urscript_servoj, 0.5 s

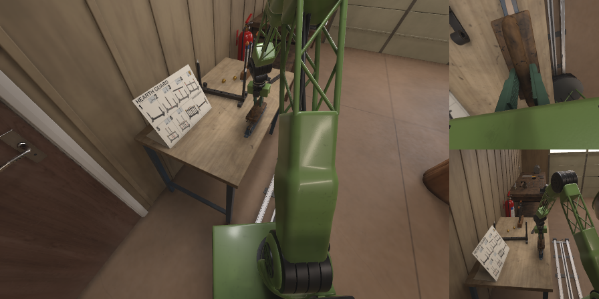R joints 2 38 110 -14 30 41, 820 -50 869, 6 -12 -99, -51 -86 7, 21. Torso joints 573. Base. Camera 15 190 1487, 62 -4 -78, -6 -100 0
servoj([0.0280, 0.6567, 1.9152, -0.2452, 0.5183, 0.7158])
rq_move(203)
set_torso([0.573])
set_base([0.000, 0.000, 0.0000])

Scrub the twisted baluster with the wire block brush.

servoj([0.0303, 0.6630, 1.9148, -0.2526, 0.5074, 0.7203])
rq_move(255)
set_base([0.000, 0.000, -0.0002])
